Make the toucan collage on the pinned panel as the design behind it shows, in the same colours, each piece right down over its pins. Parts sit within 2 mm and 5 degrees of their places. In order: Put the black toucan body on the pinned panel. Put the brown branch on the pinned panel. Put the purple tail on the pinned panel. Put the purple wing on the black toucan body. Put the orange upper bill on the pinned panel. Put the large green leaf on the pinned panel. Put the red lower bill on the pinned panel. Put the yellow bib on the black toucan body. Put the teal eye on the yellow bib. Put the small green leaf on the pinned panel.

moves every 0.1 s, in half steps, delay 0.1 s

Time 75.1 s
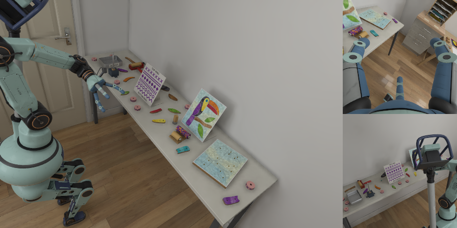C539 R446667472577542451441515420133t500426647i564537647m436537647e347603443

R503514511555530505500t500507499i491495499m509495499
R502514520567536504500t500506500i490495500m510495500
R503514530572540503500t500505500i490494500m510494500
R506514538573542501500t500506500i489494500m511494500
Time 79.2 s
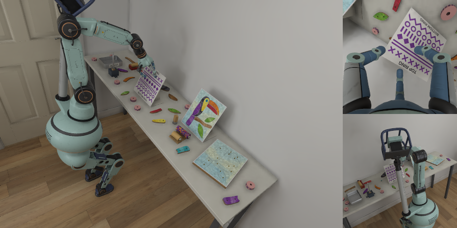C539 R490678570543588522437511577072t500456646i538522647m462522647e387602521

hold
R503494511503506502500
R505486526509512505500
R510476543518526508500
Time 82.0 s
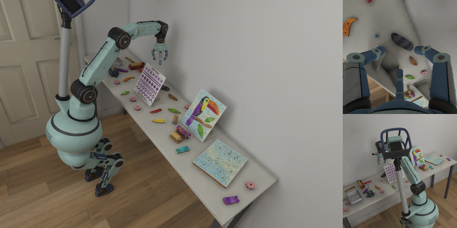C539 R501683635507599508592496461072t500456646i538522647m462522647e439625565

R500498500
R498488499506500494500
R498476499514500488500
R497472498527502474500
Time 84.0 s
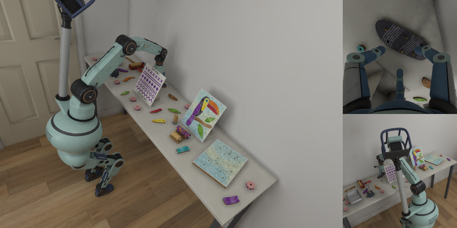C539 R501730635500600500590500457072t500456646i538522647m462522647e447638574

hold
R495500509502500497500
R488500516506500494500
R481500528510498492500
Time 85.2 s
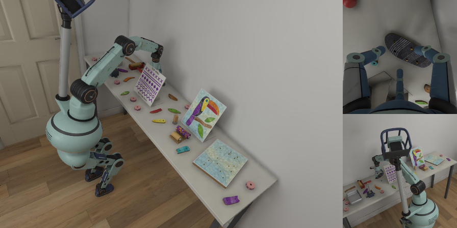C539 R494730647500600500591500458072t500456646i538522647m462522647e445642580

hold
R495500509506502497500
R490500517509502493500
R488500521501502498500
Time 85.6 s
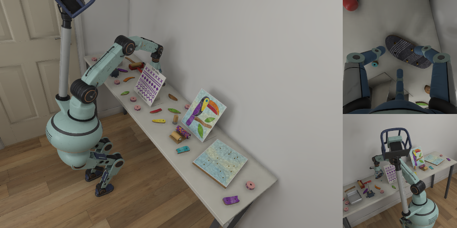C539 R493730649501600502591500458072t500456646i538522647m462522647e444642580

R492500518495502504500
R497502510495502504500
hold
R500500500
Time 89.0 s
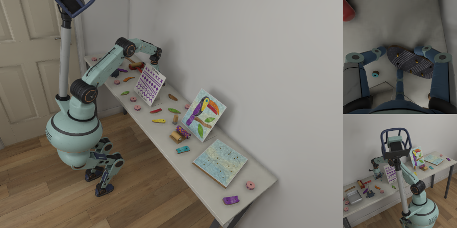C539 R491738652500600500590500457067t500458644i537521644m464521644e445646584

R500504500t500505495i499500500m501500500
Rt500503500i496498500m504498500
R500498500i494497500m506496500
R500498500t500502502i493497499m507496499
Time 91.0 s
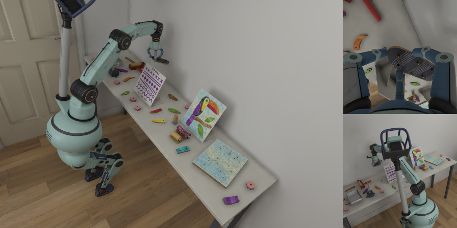C539 R492686650509599512591497458060t500463640i534519641m467519641e436628572

R509438433537490461500
R519454409519488467500
R525468394502488476500
R525480387490488482500
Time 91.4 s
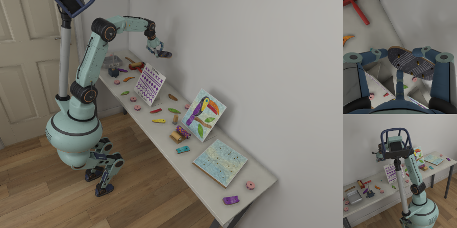C539 R495671636533587538591482463060t500463640i534519641m467519641e420608545

R526488385482486487500
R528494384481486489500
R528498384479486488500
R527500386479484488500
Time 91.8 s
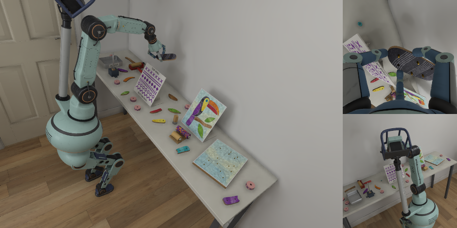C539 R501668611539585534591468475060t500463640i534519641m467519641e411604533

R527502386478484490500
R529506383476486490500
R528518389476486490500
R527530391476486490500
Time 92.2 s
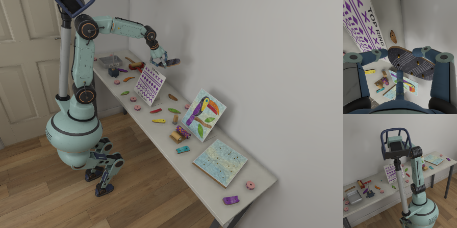C539 R508668585544586526590457492060t500463640i534519641m467519641e404602529

R524544396477486491500
R524556400478486494500
R523570405478486494500
R522578411480488495500t500501499i493499498
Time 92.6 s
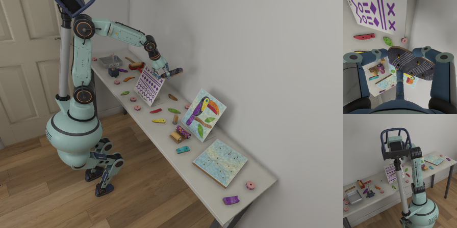C539 R514677562547587517587451509060t500463640i534519641m467519641e402602530

R520582419481490496500
R518584425483490497500t500501500m506498498
R517576436485492498500
R512564447488496497500
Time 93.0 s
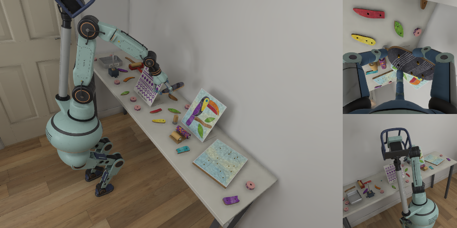C539 R518695544549587510583450524060t500463640i533519641m467519641e409603532

R508546463491498499500
R503526479
R502514489
hold
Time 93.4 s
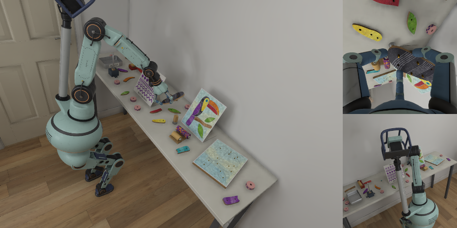C539 R520705535549587505582451529060t500463641i533519640m467519641e416605532

Rm507499499
hold
hold
B500498500
B500495500
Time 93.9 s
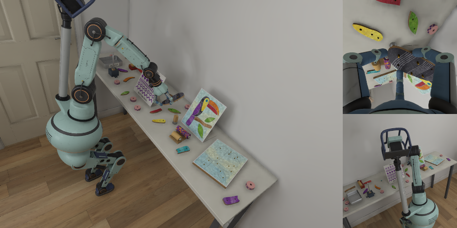C539 R521706534550587505582451529060t500463641i533519640m467519641e416605532

B500490500
B500486500
Rm507499498 B500481500
B500477501
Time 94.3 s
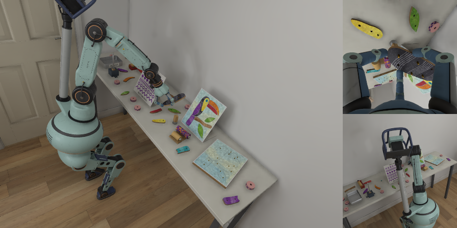C539 R523706531550587505582451529060t500463641i533519640m467519641e418605529

B500473501
B500471500
B500468500
B500466501
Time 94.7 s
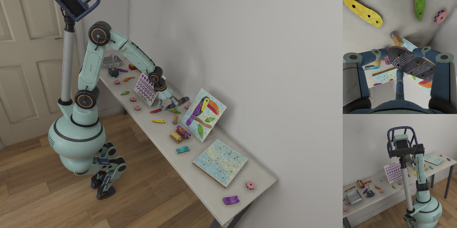C539 R530706522550587505582451529060t500463641i533519640m467519641e425605520

B500464501
B500463501
B500463500
B500463500
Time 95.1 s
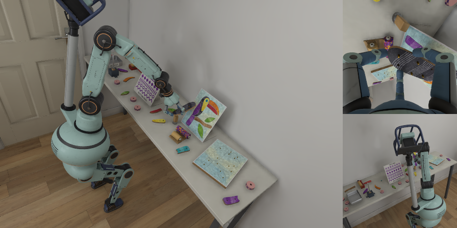C539 R539706510549587505582451529060t500463641i533519640m467519641e435605508

B500464501
B500465501
B500468500
B500470500
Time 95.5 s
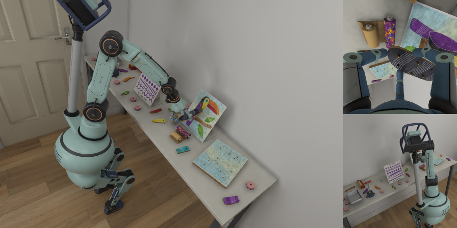C539 R549706498549587505582451530060t500463641i533519640m467519641e444605495

B500473501
B500477501
B500480500
B500485500
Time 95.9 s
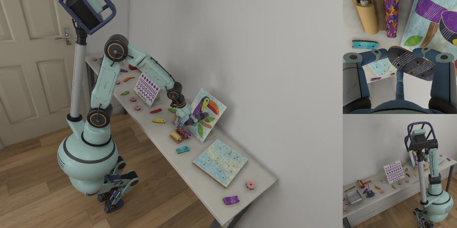C539 R555706489549587505582451530060t500463641i533519640m467519641e452605486

B500489500
B500494500
hold
hold
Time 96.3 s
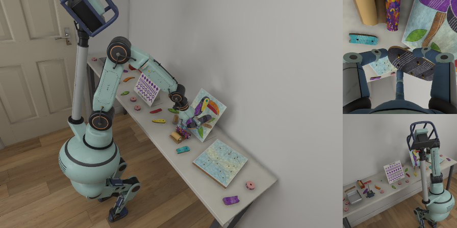C539 R559706484549587505582451530060t500463641i533519640m467519641e455605482

R511504493498498499500
R528510479494496499500
R549520464488490497500
R567526453484482495500
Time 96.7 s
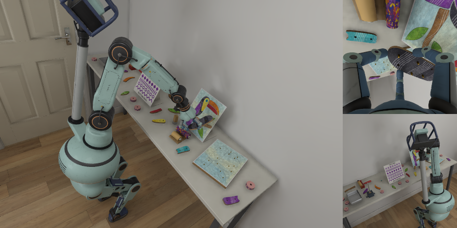C539 R562707483550587504581451532060t500463641i533519640m467519641e458605482

R576530445480476495500
R583534442476472498500
R587536439475468506500
R585538441479468520500
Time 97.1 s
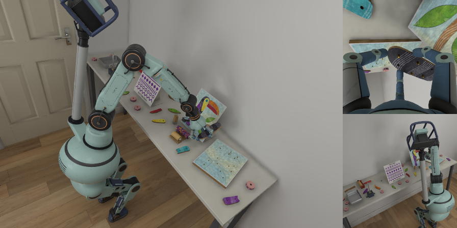C539 R578713471551586500573456552060t500463641i533519640m467519641e474611479

R579538449484472539500
R566536458492478553500
R552538466496482554500
R537538476500488547500
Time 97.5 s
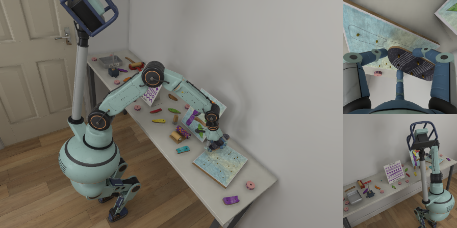C539 R595722460526597499568483571060t500463641i534519640m467519641e499628473

R520530486501494531500
R507522495501498514500
R500508500501498505500
R500502500
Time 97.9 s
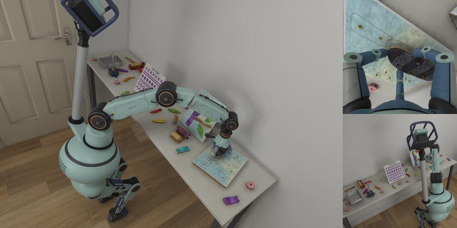C539 R599729457501600500566499575060t500463641i534519640m467519641e514647468

hold
hold
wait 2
R500502500
R499504497
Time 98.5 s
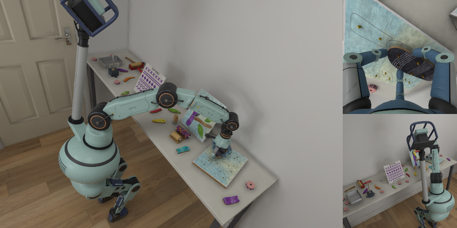C539 R599729457500600500565500576060t500463641i534519640m467519641e515648468

R498506496
R496506495
R496506495500502500500
R496506495
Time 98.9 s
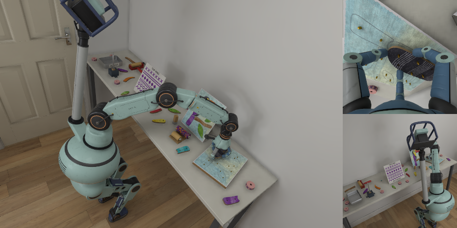C539 R598731456500600500565500576060t500463641i534519640m467519641e514647467

R497508498
R498508499
R500508500
R500508500
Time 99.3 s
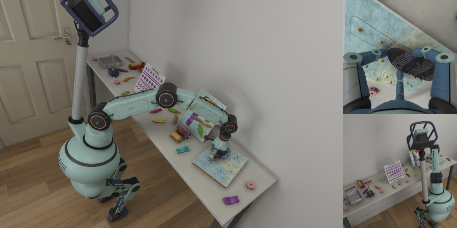C539 R598732455500600500566500575060t500463641i534519640m467519641e514647467

R500506500
R500506500
R500506500
R500508500
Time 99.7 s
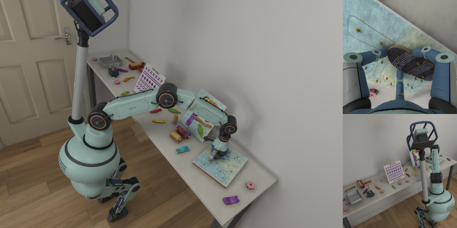C539 R598734455500600500566500575060t500463641i534519640m467519641e515648467

hold
R500502500
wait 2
R500500500t500501500i496499500m504499500
R500496500t500501500i499500500m501500500
R500494500t500498502i502501502m498501502
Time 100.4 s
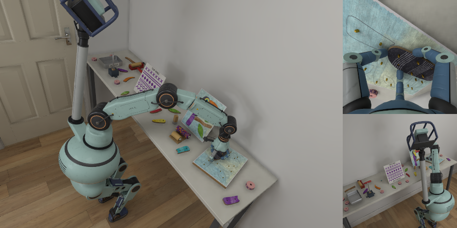C539 R598734455500600500566500575061t500463641i534520641m467519641e515648467

R500492500t500496505i503502505m497502505
R500492500
R500492500i501501502m499501502
R499482502499500497500t500499500
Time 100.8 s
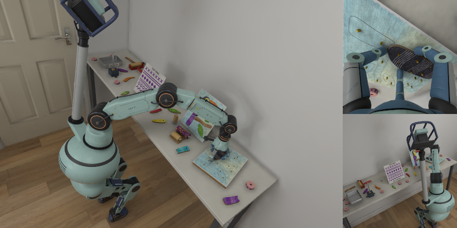C539 R598733455500600500566500575069t500459645i537522645m463522645e514647467

R493472505499500490500t500499500
R472464516498500476500
R452460527498502460500t500499500
R434464538498502448500
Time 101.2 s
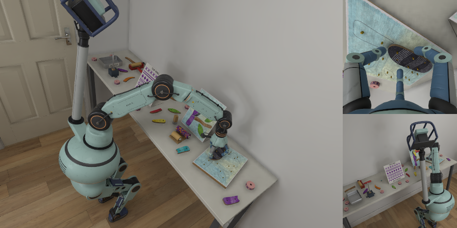C539 R594727458514599499565491575069t500458645i537522645m463522645e508638469

R425474542499504442500
R415478543501504454500
R406476545505506473500
R407476548507506488500
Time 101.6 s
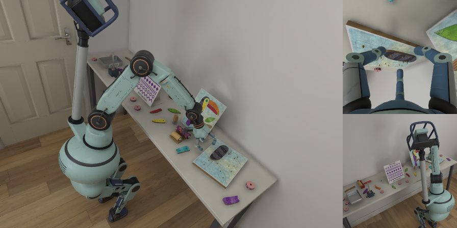C539 R578720467549587499560467573070t500457645i537522645m463522645e481615477

R410478551509504501500
R408478555510504506500
R409478553510504506500
R407478552510504506500m499500500
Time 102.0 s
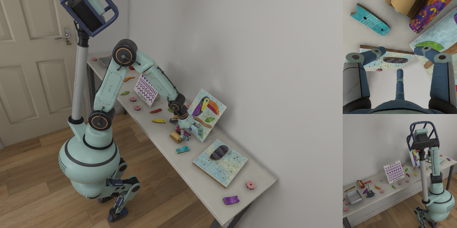C539 R558714478551586503562461568070t500457645i537522645m463522645e461606481

R406478554512504507500
R410478554512504507500
R415480550509502508500
R425482544509502508500
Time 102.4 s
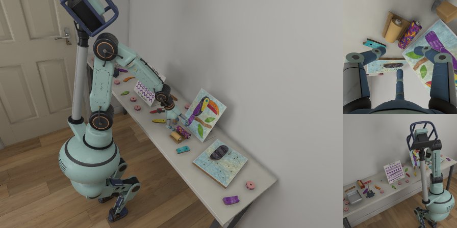C539 R538709489548587508565458563070t500457645i537522645m463521645e441602481

R439486536508502507500
R457490526506500506500
R475494515
R489498507
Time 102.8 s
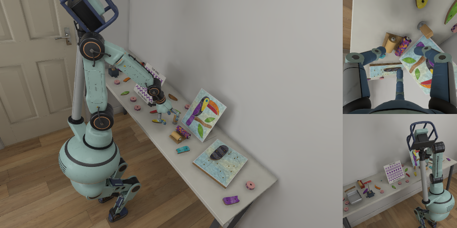C539 R526706496545588512567457560070t500457645i537522645m463521645e427602477

hold
hold
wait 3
B500502500
B500507501
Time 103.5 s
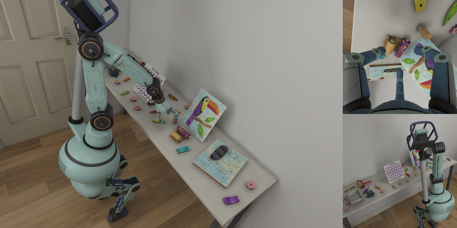C539 R525706497545589512567457560070t500457645i537522645m463521645e426602476

B501512502
R498498503 B501517503
B501520504
B501524504
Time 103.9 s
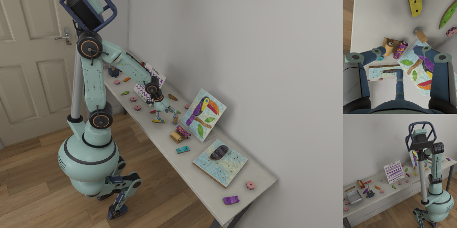C539 R522706501545589513567457561070t500457645i537522645m463521645e423602480

B501527504
B501530505
B501533506
B501534506
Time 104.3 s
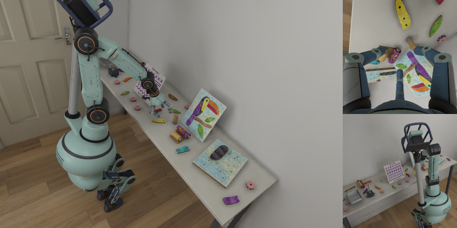C539 R515706512544589513566457562070t500457645i537522645m463521645e416602489

B501536506
B501537506
B502537506
B502538506
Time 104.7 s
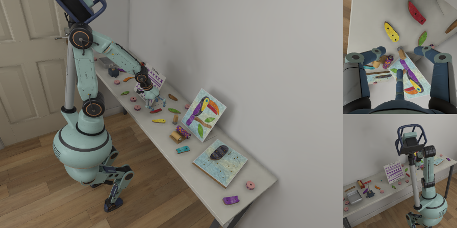C539 R505706526544589514565457563070t500457645i537522645m463521645e407602501

B501537506
B501534506
B501533506
B501531506
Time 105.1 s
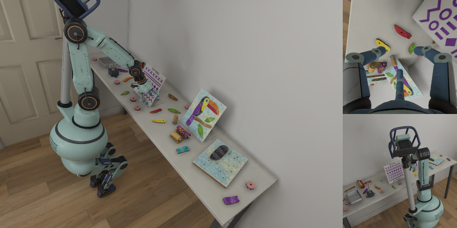C539 R496706539544589515564457564070t500457645i537522645m463521645e397602514

B501528505
B501525504
B501522503
B501518503
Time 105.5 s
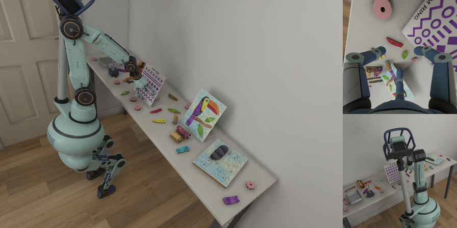C539 R486706551544589516563457565070t500457645i537522645m463521645e389602523

B501514502
B500509502
hold
B500502500
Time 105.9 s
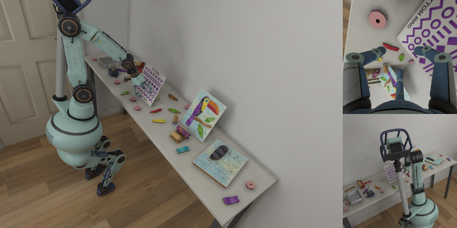C539 R482706557544589516562457566070t500457645i537522645m463521645e385602528

B501504500
B501509502
B502514503
B502518503
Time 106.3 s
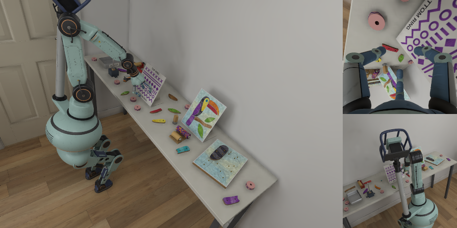C539 R481706558544589516562457566070t500457645i537522645m463521645e384602530

B503522503
B503526504
B504529505
B504532505
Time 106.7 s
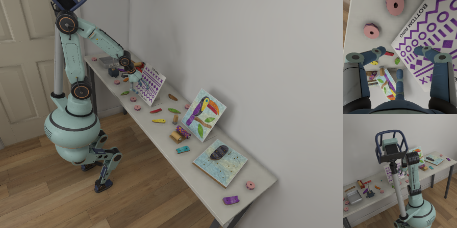C539 R475706567543589517562457566070t500457645i537522645m463521645e378602537

B504533505
B504535506
B504536506
B505538506
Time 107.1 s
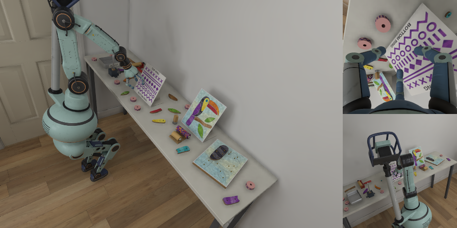C539 R466706580543589517560457567070t500457645i537522645m463521645e370602549

B505537506
B505537506
B504536506
B504535506
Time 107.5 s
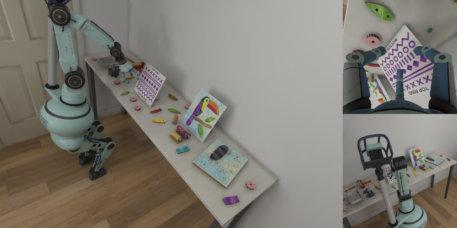C539 R456706595543589518559457568070t500457645i537522645m463521645e360602562

B504532505
B504530505
B503527505
B503524504
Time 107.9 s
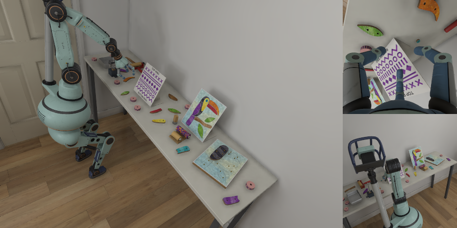C539 R446706608543589519558457569070t500457645i537522645m463521645e351602573

B503520503
B502515502
B501511502
B501507501
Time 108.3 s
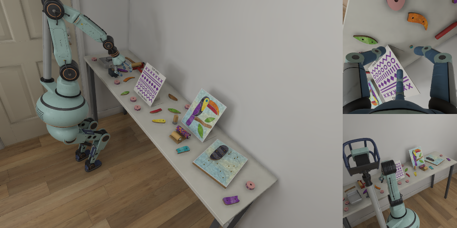C539 R440706616542589519557457570070t500457645i537522645m463521645e345602580

hold
hold
hold
hold
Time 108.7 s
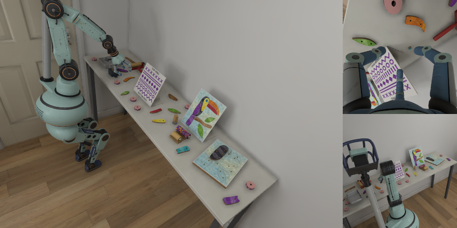C539 R439706617542589519557457570070t500457645i537522645m463521645e344602581

hold
hold
hold
R500494512502500501500t500506494i490494487m511494487
